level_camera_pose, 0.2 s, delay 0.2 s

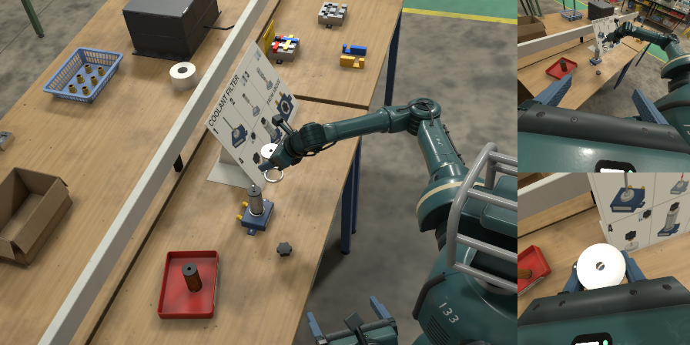R -85 1193 1103, -60 72 34, 48 -1 88, 57. L 65 955 493, -23 44 87, 97 3 24, 110. Base. Camera 1390, -7 75 66, 100 9 0
R479798526440572534548499588057 L516739373477544587597503524110 B500500500

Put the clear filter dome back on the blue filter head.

R466789514437572530542500591049
